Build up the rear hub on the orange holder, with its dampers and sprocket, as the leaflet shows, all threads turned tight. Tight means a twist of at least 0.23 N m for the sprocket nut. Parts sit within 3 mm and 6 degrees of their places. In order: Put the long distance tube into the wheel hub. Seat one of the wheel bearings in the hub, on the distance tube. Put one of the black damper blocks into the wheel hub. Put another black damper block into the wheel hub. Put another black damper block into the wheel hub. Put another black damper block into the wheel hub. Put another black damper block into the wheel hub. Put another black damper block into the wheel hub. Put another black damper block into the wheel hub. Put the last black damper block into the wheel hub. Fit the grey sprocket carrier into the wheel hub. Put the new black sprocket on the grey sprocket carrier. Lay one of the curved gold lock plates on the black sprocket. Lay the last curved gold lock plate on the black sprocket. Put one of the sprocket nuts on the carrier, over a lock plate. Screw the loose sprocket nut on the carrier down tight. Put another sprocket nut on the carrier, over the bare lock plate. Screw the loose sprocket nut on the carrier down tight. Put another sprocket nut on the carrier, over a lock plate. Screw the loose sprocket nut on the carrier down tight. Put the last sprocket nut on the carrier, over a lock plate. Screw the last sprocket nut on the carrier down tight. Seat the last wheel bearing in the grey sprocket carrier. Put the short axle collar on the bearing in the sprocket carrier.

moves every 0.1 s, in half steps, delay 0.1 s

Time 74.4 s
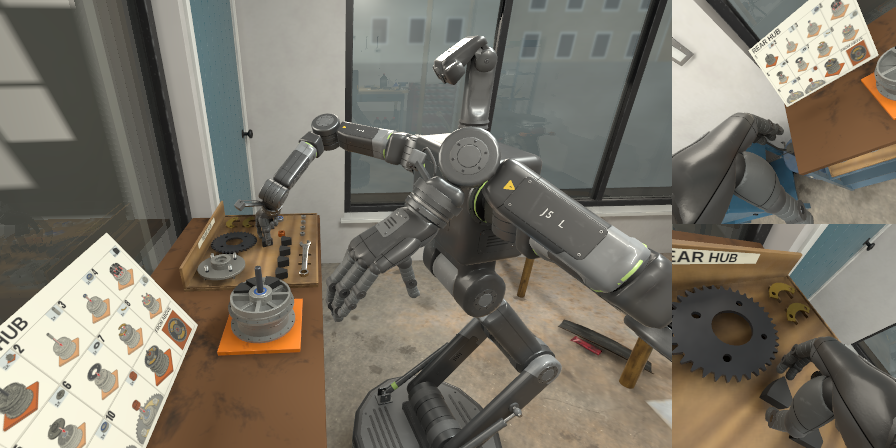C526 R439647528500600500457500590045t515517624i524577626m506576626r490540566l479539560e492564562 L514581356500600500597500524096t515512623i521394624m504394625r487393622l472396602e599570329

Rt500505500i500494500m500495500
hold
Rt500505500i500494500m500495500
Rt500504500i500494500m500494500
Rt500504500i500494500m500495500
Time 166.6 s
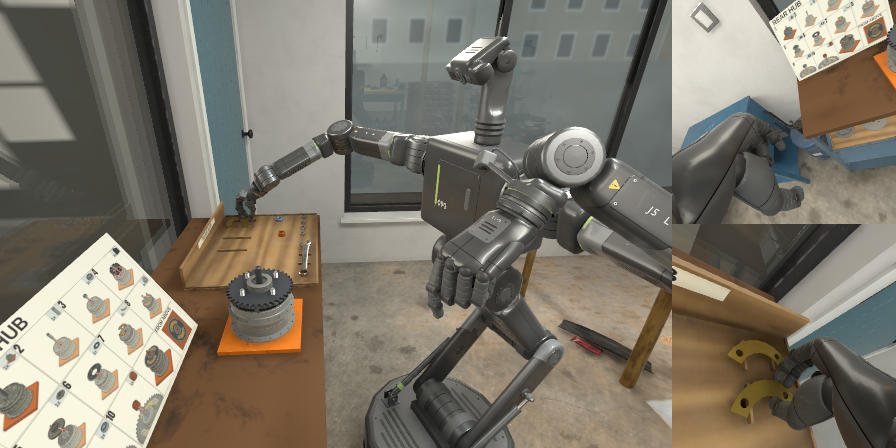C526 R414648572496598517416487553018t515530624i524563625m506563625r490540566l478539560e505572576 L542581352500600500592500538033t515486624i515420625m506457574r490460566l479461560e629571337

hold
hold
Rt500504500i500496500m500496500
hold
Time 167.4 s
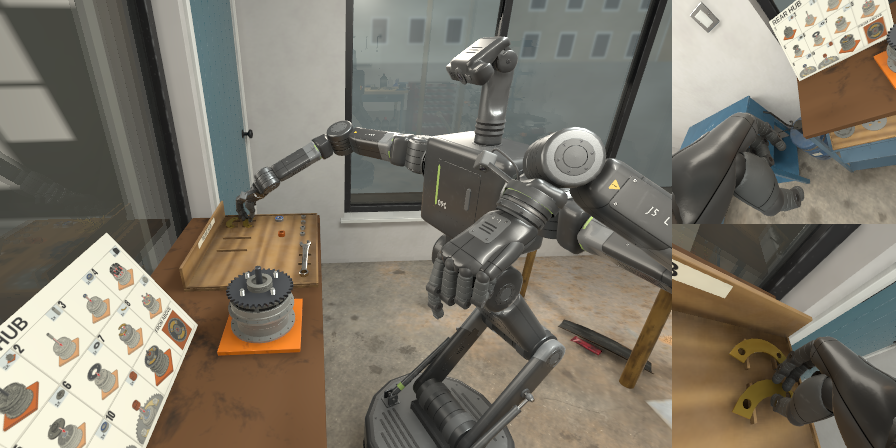C526 R413648572495598517416487553009t515534624i524559626m506557625r490540566l478539560e505572576 L542581352500600501592500538033t515486624i515420625m506457574r490460566l479461560e629571337

R501502497500500500500i499493499m500496500
Ri499498499m500496500
R502502499t500501500i500497499m501500500
Rt501506499i499495499m500499499l501500499
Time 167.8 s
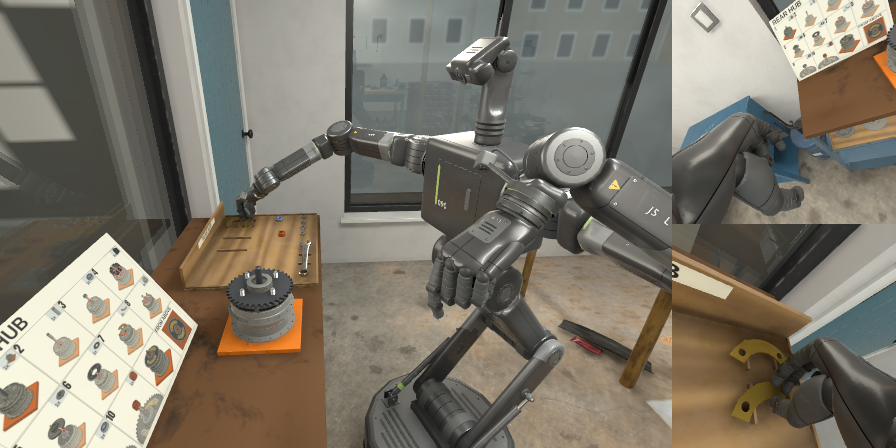C526 R413648572495598517416486553008t515532624i524556626m506553625r490540566l478539560e505572576 L542581352500600501592500538033t515486624i515420625m506457574r490460566l479461560e629571337

Rt501508498i499494498r500500497l501501498
Rt501508498m500498499l501500497
Rt501506498i499494498r500500497
Rt501506498m500498499r500500497l500500498
Rt501507498i498493498r500500497l500500498
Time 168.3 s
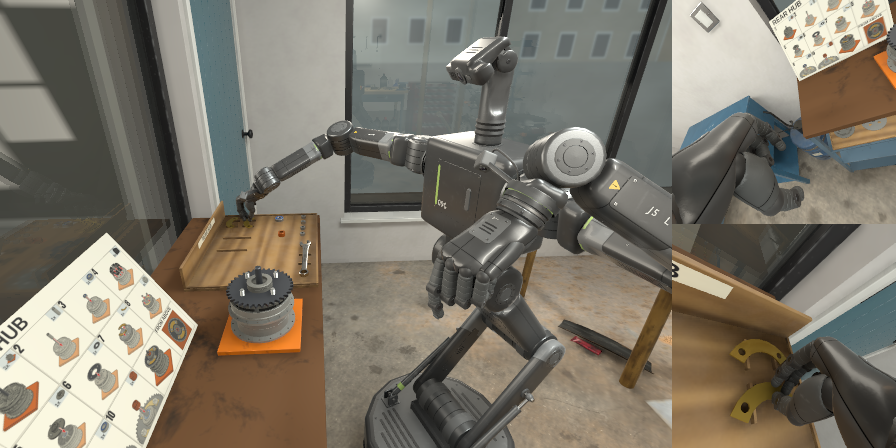C526 R414648572495598517416487553001t515537623i524555626m506551624r490540562l479539556e505572576 L542581352500600501592500538033t515486624i515420625m506457574r490460566l479461560e629571337

Rt501508497i498493497m500498499r500500497l500501498
hold
Rt502509497r500501497l501501498
hold
R500500500t501508498l500501498
R503494501t501507498i499493498m500501500r500501498
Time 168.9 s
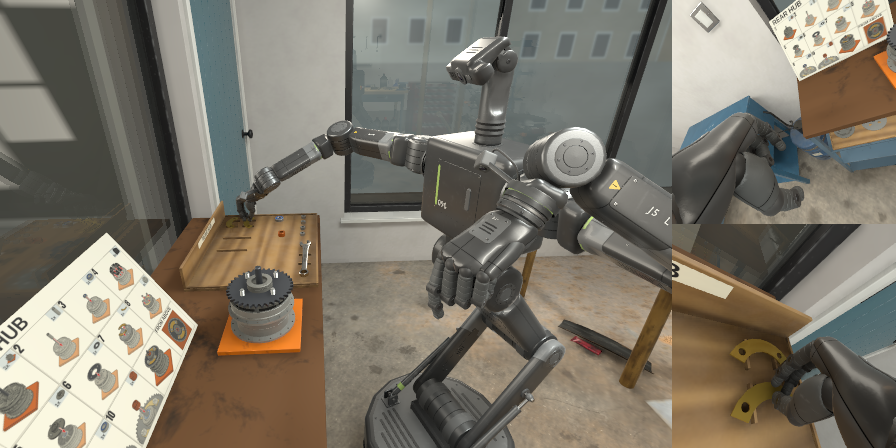C526 R414648572495598517416487553000t515537623i524555626m506550623r490541558l479541552e505572576 L542581352500600501592500538033t515486624i515420625m506457574r490460566l479461560e629571337

R503488501t501506498i499494498l500501499
R502474499t501505499r499501499l500501499
R502460495t501504499r499502499
R506438477m500501501
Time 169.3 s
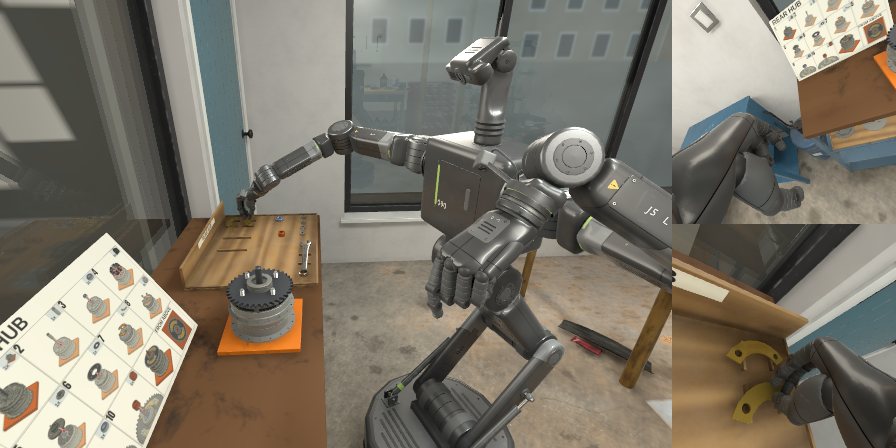C526 R414644572495598517416487553000t514537623i524555626m506550623r490542556l478542551e507571577 L542581352500600500592500538033t515486624i515420625m506457574r490460566l479461560e629571337

R511422454
R518428419
R526446391e482480482
R528462374t501504499e471476470 Le504496500
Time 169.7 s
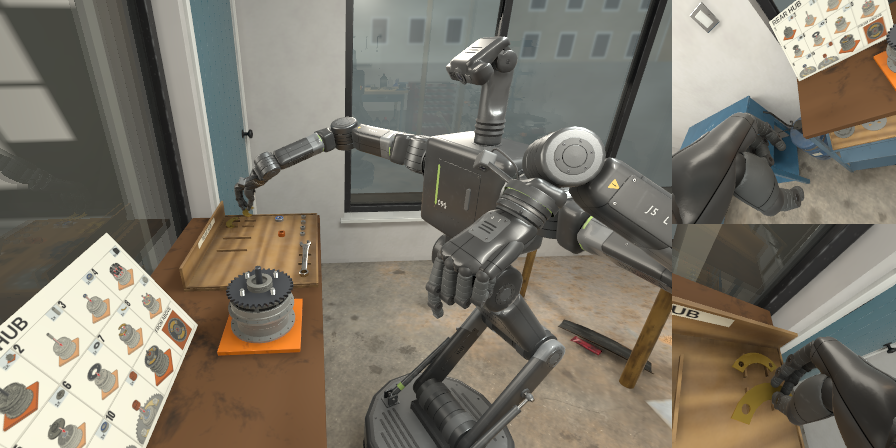C526 R418631558495598517416486553001t514537624i524555626m506551624r490543556l478542551e507568577 L542580352500600500592500538033t515486624i515420625m506457574r490460566l479461560e629571337

R528466369500502500500e466474459
R529470371
R529468371i499496499
R529466371
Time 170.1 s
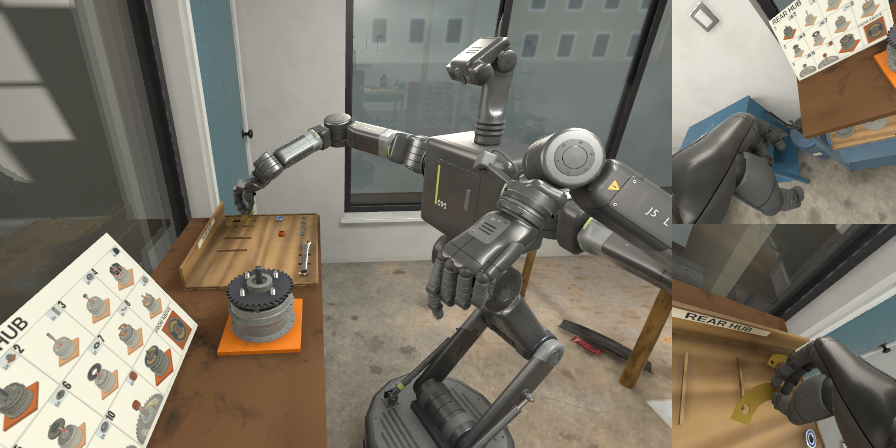C526 R423624532495598518417486553001t514537624i524554626m506551624r490543556l478542551e499564568 L542581352500600501592500538033t515486624i515420625m506457574r490460566l479461560e629571337

R531468370e454478427
R529470371e460472424
R531468370498500501500e460476417
R531470375e464480411
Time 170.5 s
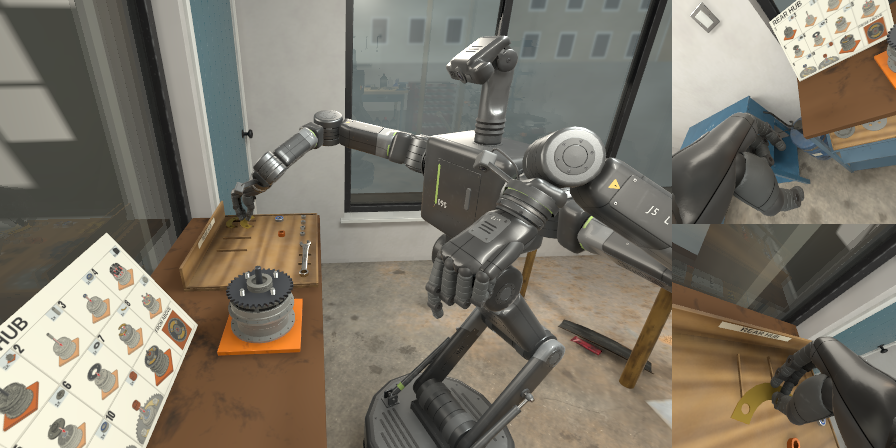C526 R430619507495598517417486554001t515537624i524554626m506551624r490543556l478542551e491559553 L542581352500600501592500538033t515486624i515420625m506457574r490460566l479461560e629571337

R528466374e468480404
R528468374500502500500e472480395
R529468376e478486395
R531468375e485486391
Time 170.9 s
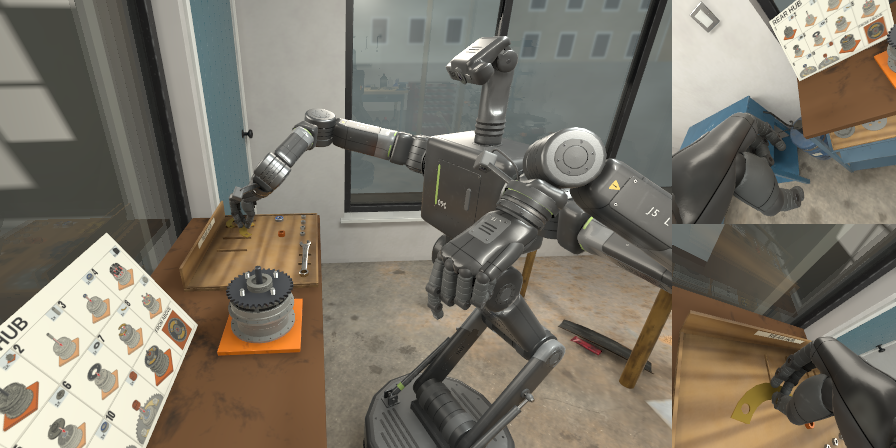C526 R436612481494598517417486554001t515537624i524554626m506551624r490543556l478542551e485555532 L542581352500600501592500538033t515486624i515420625m506457574r490460566l479461560e629571337

R529468376e494488389
R527472375e502488383
R525478371498500501500e512482373
R520486371e524482369
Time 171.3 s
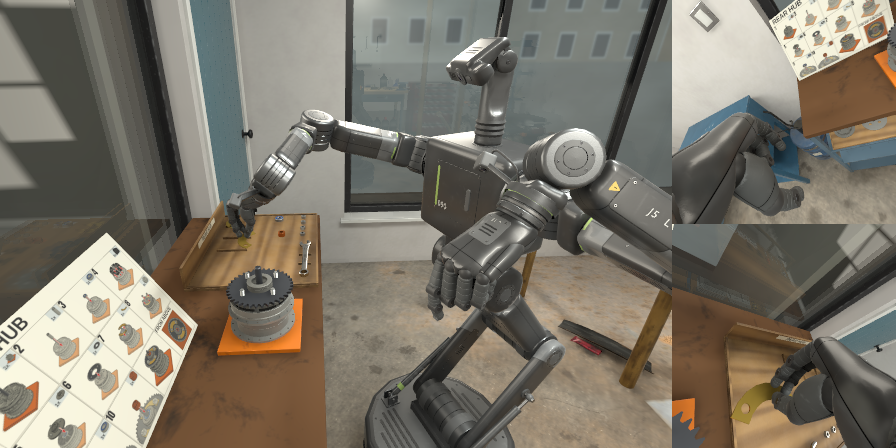C526 R441607455495598517417486555001t515537624i524554626m506551624r490543556l478542551e486552509 L542581352500600501592500538033t515486624i515420625m506457574r490460566l479461560e629571337

R518496375
R515516392
R511538416
R505546453
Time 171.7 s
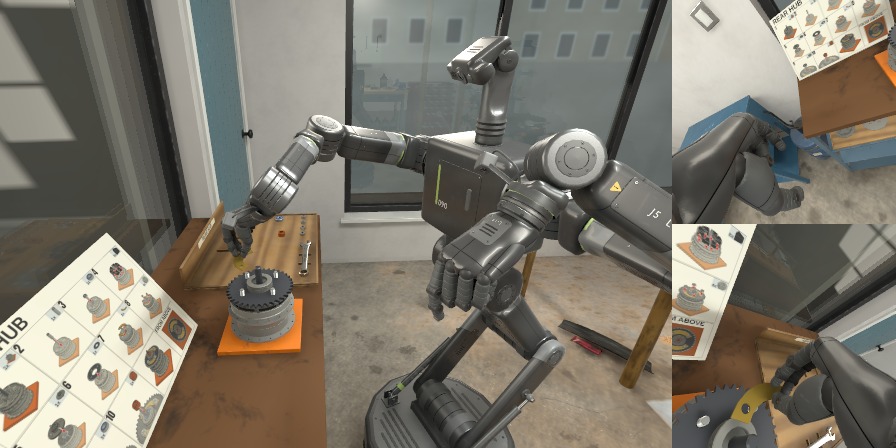C526 R444610432495598517417486555001t515537624i524554626m506551624r490543556l478542551e492556485 L542581351500600501592500538033t515486624i515420625m506457574r490460566l479461560e629571337

R501540484
R499522503
hold
hold
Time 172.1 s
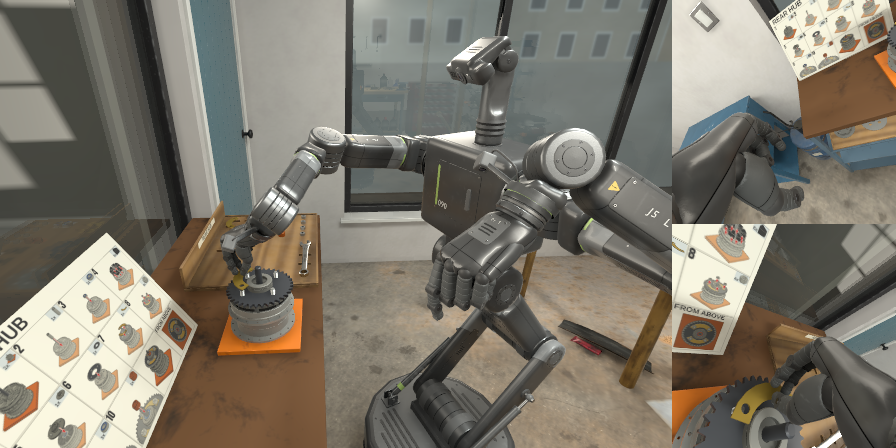C526 R444616430494598517417486555001t515537624i524554626m506551624r490543556l478542551e492560483 L542581352500600501592500538033t515486624i515420625m506457574r490460566l479461560e629571337

hold
hold
hold
hold
R501498506
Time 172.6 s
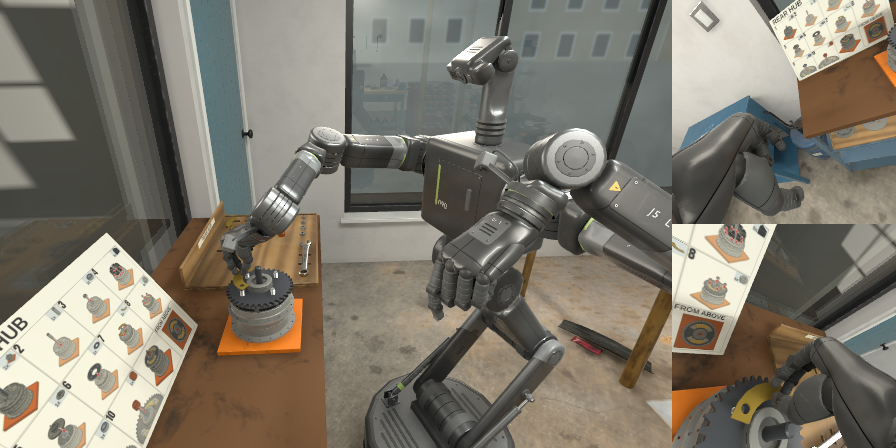C526 R444616429494598517417486555001t515537624i524554626m506551624r490543556l478542551e492560483 L542581352500600501592500538033t515486624i515420625m506457574r490460566l479461560e629571337

R502498508
hold
hold
hold
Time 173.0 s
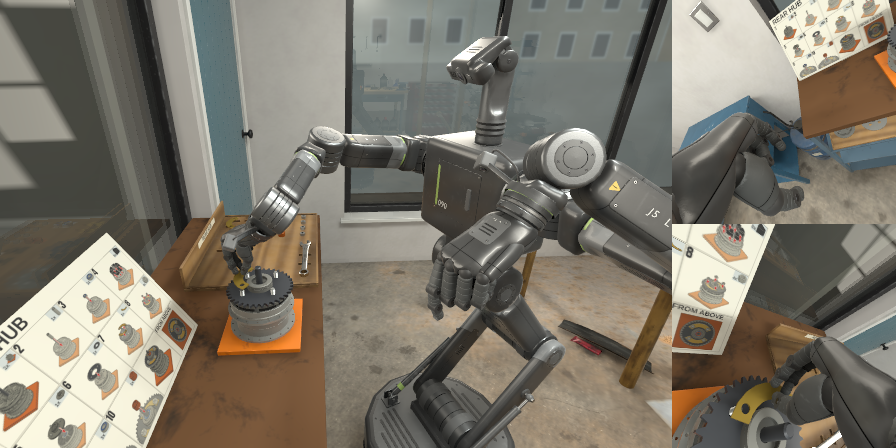C526 R444616430494598517417486555001t515537624i524554626m506551624r490543556l478542551e492560483 L542581352500600501592500538033t515486624i515420625m506457574r490460566l479461560e629571337

R500500500503502501500
R500504500
R502504499503502501500
hold
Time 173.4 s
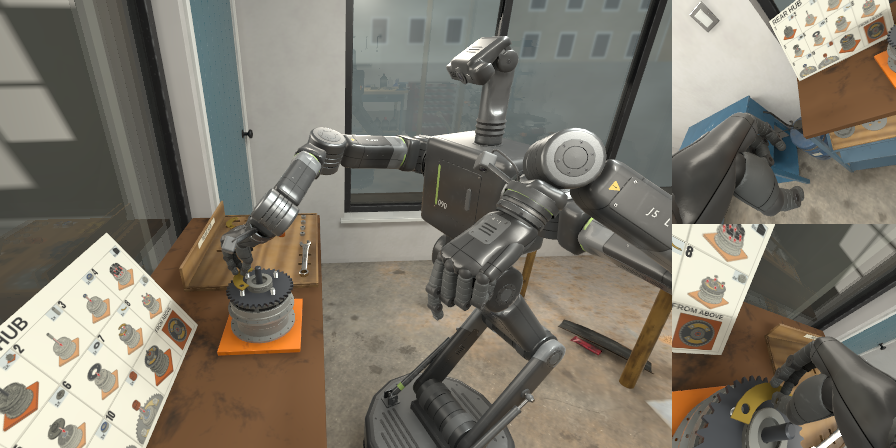C526 R444616430494598518418485555001t515537624i524554626m506551624r490543556l478542551e492561482 L542581352500600501592500538033t515486624i515420625m506457574r490460566l479461560e629571337

R502498504
hold
hold
hold
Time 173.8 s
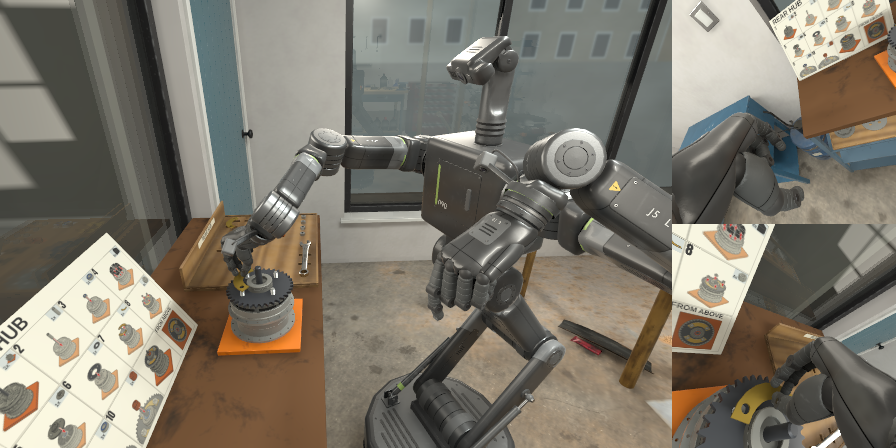C526 R444617430494598519418484555001t515537624i524554626m506551624r490543556l478542551e493561482 L542581352500600501592500538033t515486624i515420625m506457574r490460566l479461560e629571337

R499500503500498500500
R500502504
R500504504
R502504504
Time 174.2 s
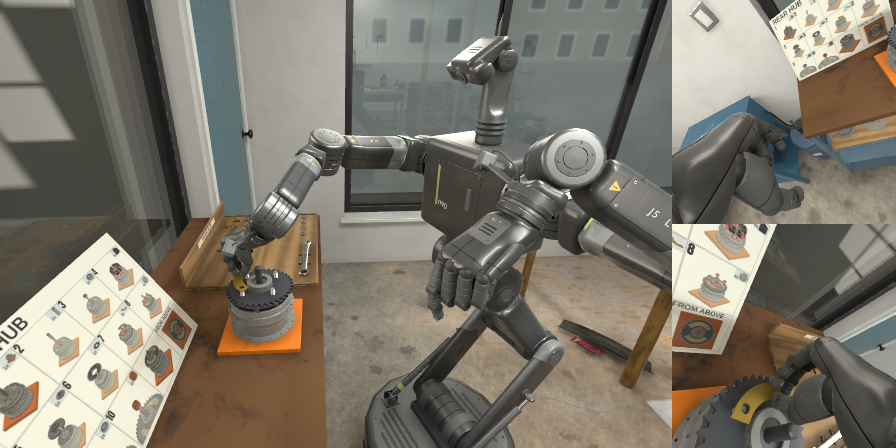C526 R444617430494598519418484555001t515537624i524554626m506551624r490543556l478542551e492561482 L542581352500600501592500538033t515486624i515420625m506457574r490460566l479461560e629571337

R501504502
R501504502
R502504504
R502504504
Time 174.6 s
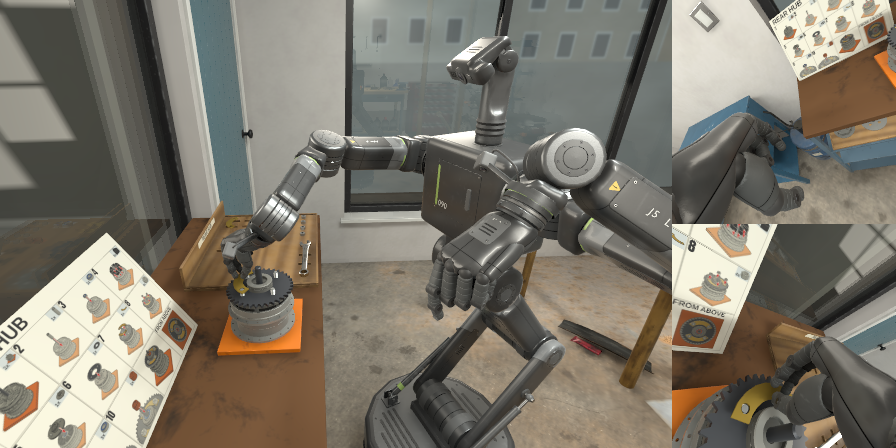C526 R444619430494598519418484555001t515537624i524554626m506551624r490543556l478542551e492562482 L542581352500600501592500538033t515486624i515420625m506457574r490460566l479461560e629571337

R502504504
hold
R501500502
hold
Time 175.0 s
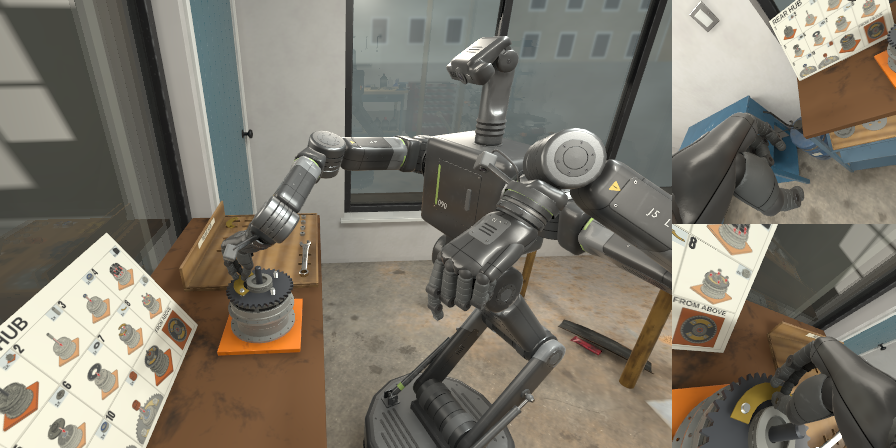C526 R444620430494598519418484555001t515537624i524554626m506551624r490543556l478542551e492562482 L542581352500600501592500538033t515486624i515420625m506457574r490460566l479461560e629571337

hold
R502498504
Rr500500501
Rt501502499i499498498m500503500r500499502l501499502
Rt501498500i499503499m500507501r500499503l500499503
Rt500496501i500506500m500509502r500498508l501498507
Rt500496501i500506500
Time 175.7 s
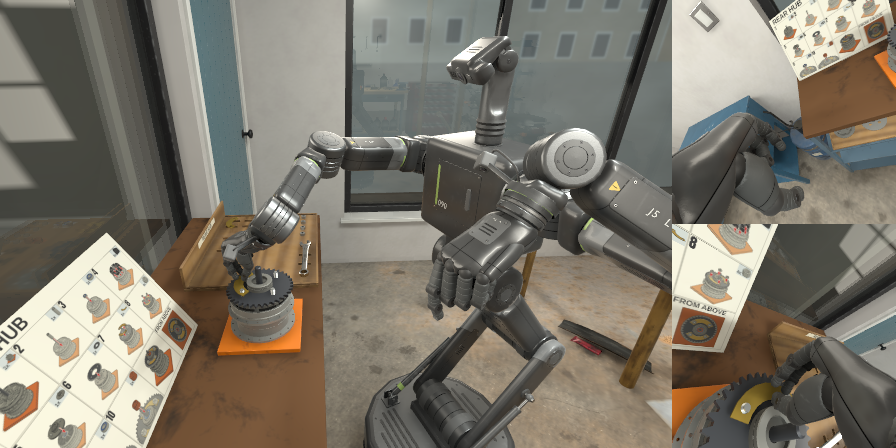C526 R444620430494598519418484555005t515536623i524556625m506556624r490542559l478541554e492562482 L542581352500600501592500538033t515486624i515420625m506457574r490460566l479461560e629571337

Rt500496501l500499504
Rt500496501m500501500r500500502
Rt500495501r500500502l500499501
hold
hold
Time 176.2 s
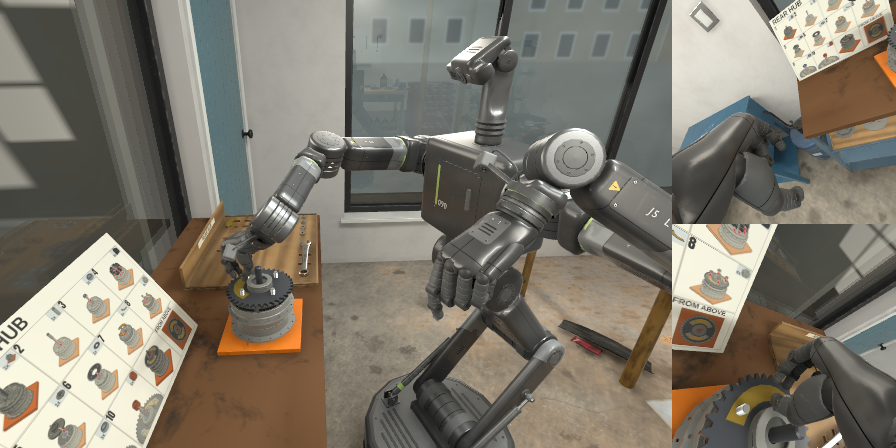C526 R444619430494598519418484555011t515535624i524561625m506561626r490540566l478539559e492562482 L542581352500600501592500538033t515486624i515420625m506457574r490460566l479461560e629571337

R503484501t499491501i500502500m500503500e504484496
R503466505t499490501
R501440524t499491501
R497430551t500499500
R489444590t501503500
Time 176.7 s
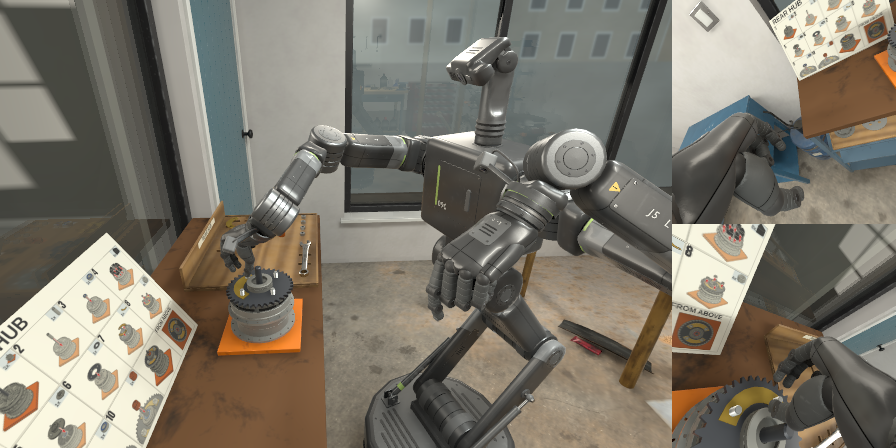C526 R444612432493598519418484555023t514526625i524563625m506564626r490540566l478539559e491555487 L542581351500600501592500538033t515486624i515420625m506457574r490460566l479461560e629571337

R486474619t501504500
R481498635e474480627
R474510636e483488623
R468518632e491498616
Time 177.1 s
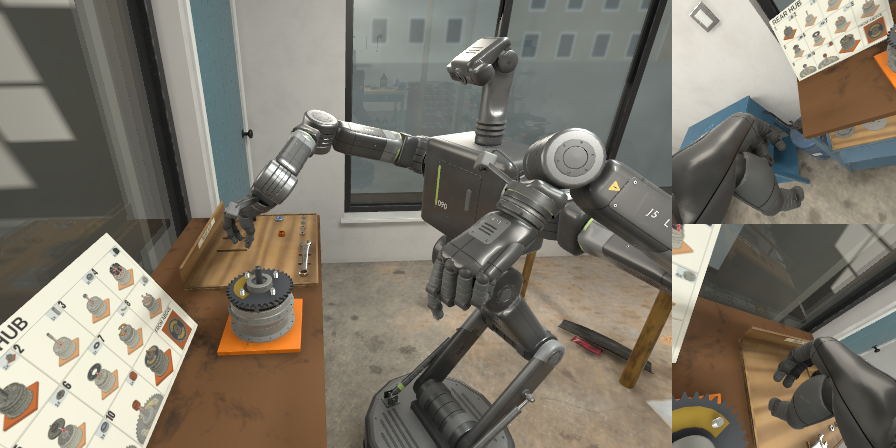C526 R441607455493598518418484555019t515529625i524563625m506564626r490540566l478539559e486551511 L542581352500600501592500538033t515486624i515420625m506457574r490460566l479461560e629571337

R461526627499500498500e497510609
R457526624e504512606
R456528625e509514598
R457530624e515518596
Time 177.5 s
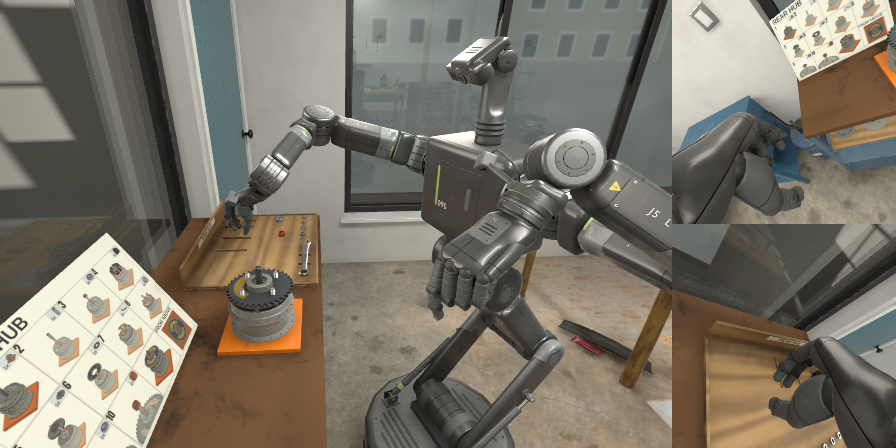C526 R432613480494598518418485555019t515530625i524563625m506564626r490540566l478539559e486553533 L542581352499600501592500538033t515486624i515420625m506457574r490460566l479461560e629571337

R455530628e520518593
R457528624500498500500e522520583
R456530627e526518579
R456528625499500498500
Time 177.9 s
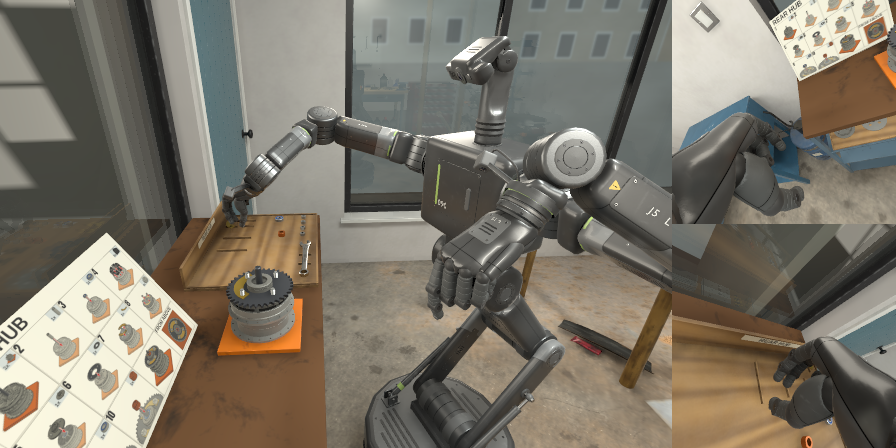C526 R423619505494598518417485554019t515530625i524563625m506564626r490540566l478539559e490557550 L542581352500600501592500538033t515486624i515420625m506457574r490460566l479461560e629571337

R455526624
R456528623
R456530625e523520546
R456530625e522516538
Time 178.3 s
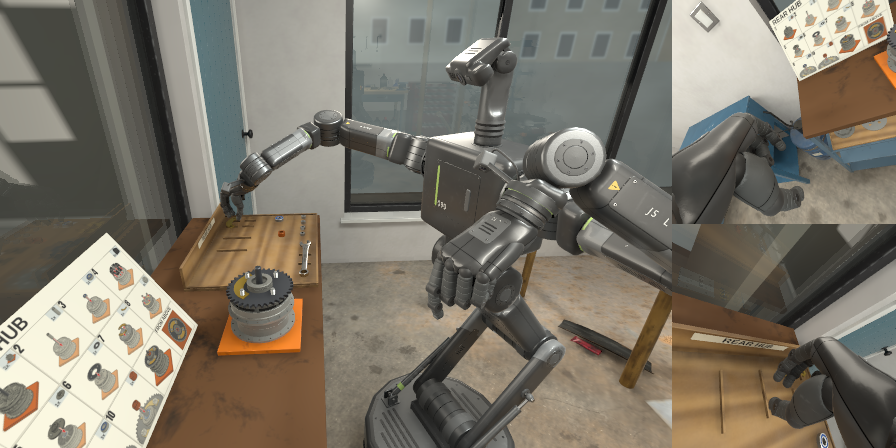C526 R414625530496598517417487554019t515530625i524563625m506564626r490540566l478539559e495562561 L542581352500600501592500538033t515486624i515420625m506457574r490460566l479461560e629571337

R456528625
R456530623500498500500
R456530623
R459534610
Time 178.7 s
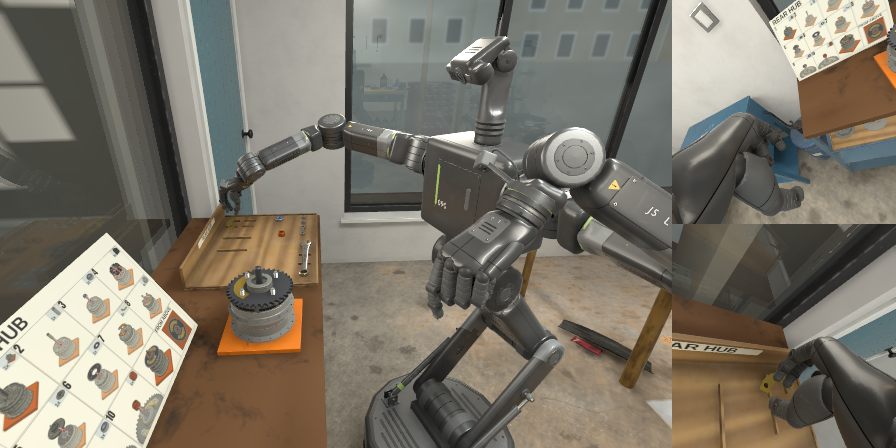C526 R405631555496598517417487554019t515530625i524563625m506564626r490540566l478539559e497566566 L542581352500600501592500538033t515486624i515420625m506457574r490460566l479461560e629571337

R464540598e490526489
R479542560
R489536523
R497522499
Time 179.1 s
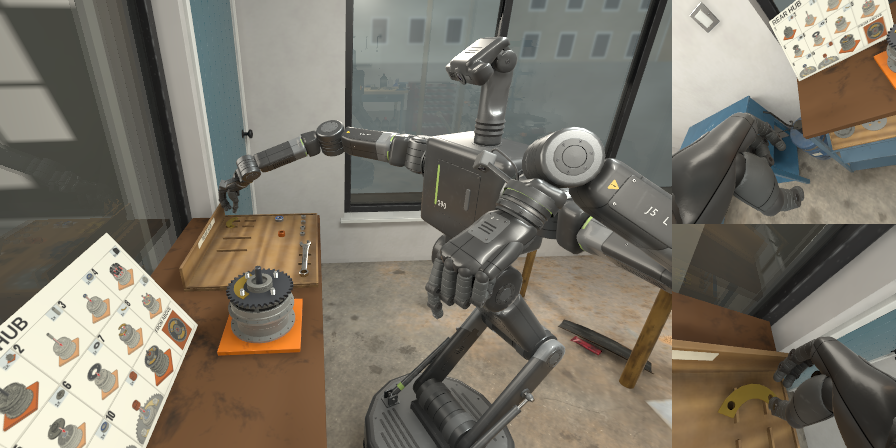C526 R399640572496598517417487554019t515530625i524563625m506564626r490540566l478539559e496571564 L542581352500600500592500538033t515486624i515420625m506457574r490460566l479461560e629571337

hold
hold
hold
hold
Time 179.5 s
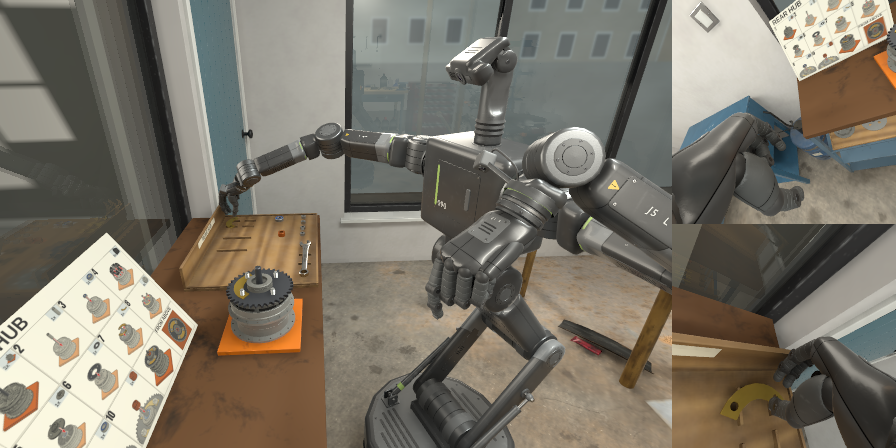C526 R398642572495598517417487554019t515530625i524563625m506564626r490540566l478539559e496572564 L542581352500600501592500538033t515486624i515420625m506457574r490460566l479461560e629571337

hold
R501498497
R502498495
hold
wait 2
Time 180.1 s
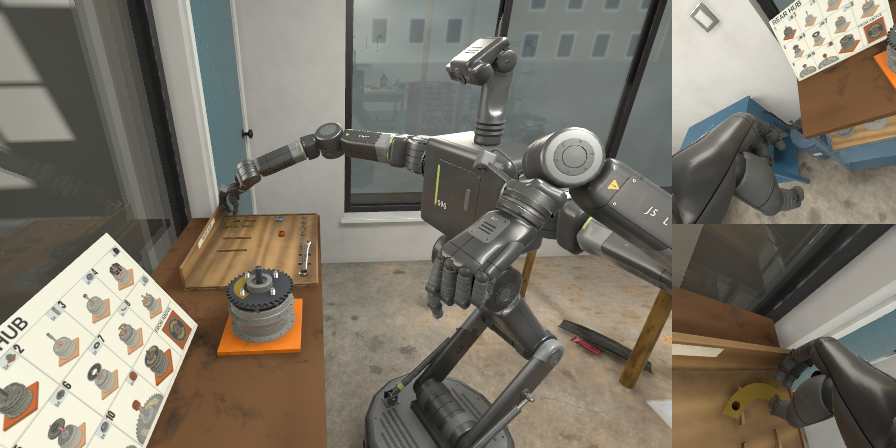C526 R399642571495598517417487554019t515530625i524563625m506564626r490540566l478539559e495572563 L542581352500600501592500538033t515486624i515420625m506457574r490460566l479461560e629571337

R500504500
R500512500
R499522498
R497528499500498500500
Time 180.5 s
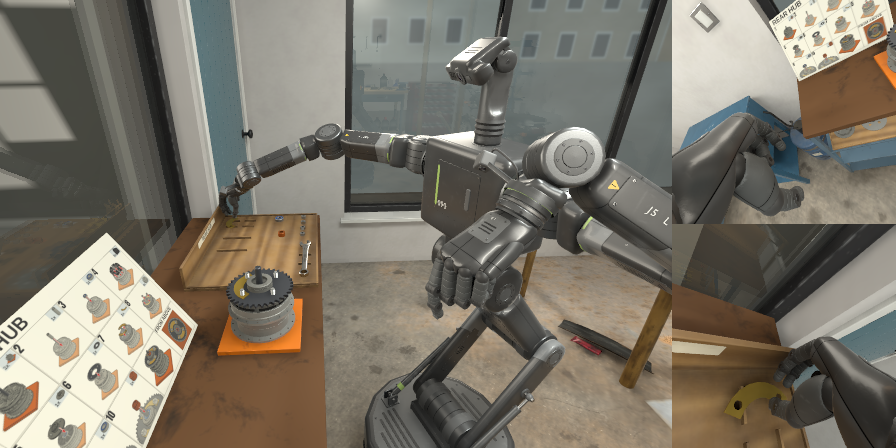C526 R398644571496598517417487554019t515530625i524563625m506564626r490540566l478539559e495573563 L542581352500600501592500538033t515486624i515420625m506457574r490460566l479461560e629571337

R497526499
R500518500
hold
Ri500501501
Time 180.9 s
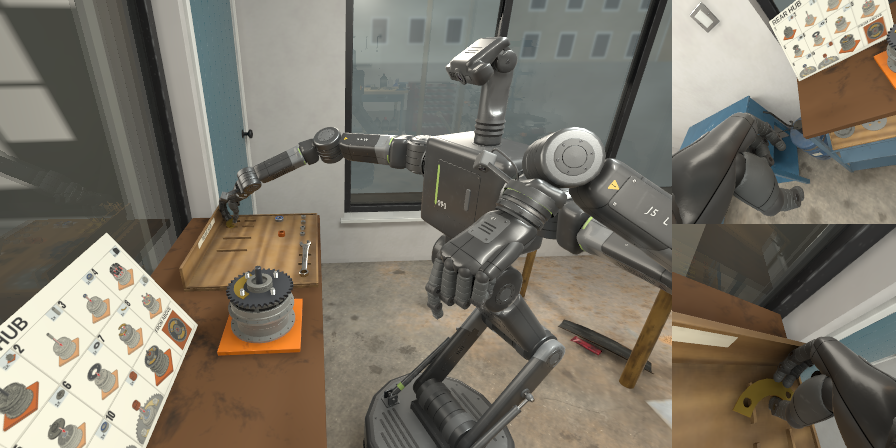C526 R398648571495598517416487553019t515530625i524563625m506564625r490540566l478539559e494575561 L542581352500600501592500538033t515486624i515420625m506457574r490460566l479461560e629571337

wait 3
Rt500507500i500494500m500495500
R502500499
Rt500507499i500493499m500494499
Rt500501499i500492499m500494500
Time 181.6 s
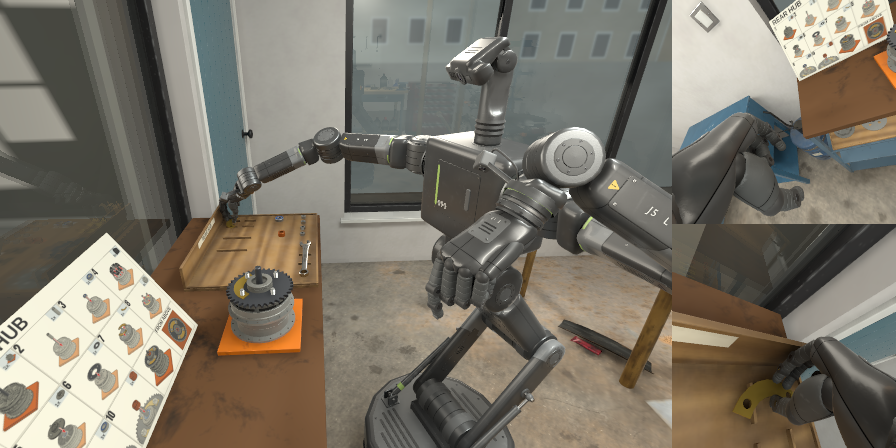C526 R398648571495598517416487553010t515534625i524560626m506559625r490540566l478539559e494575562 L542581352500600501592500538033t515486624i515420625m506457574r490460566l479461560e629571337

Ri500497499m500495500
R500502500i499498499m500495500
Rt500502500i499496499m500499500
Rt501507498i499494498m500498498r500500499l501500499
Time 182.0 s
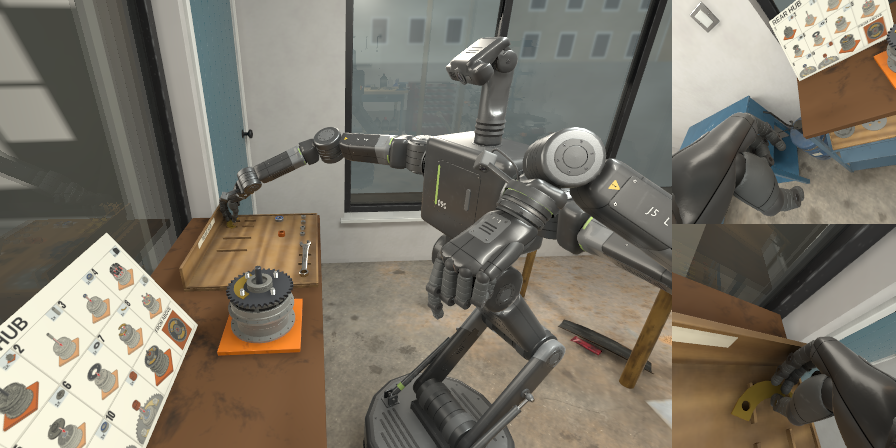C526 R398648571495598517416487553006t515534624i524557626m506553625r490540566l478539559e494575561 L542581352500600501592500538033t515486624i515420625m506457574r490460566l479461560e629571337

Rt501512497i498492498m500497498r500500497l501500497
Rt502513496i498491497m499496498
Rr500500497l501500497
Rr500500497l501501497
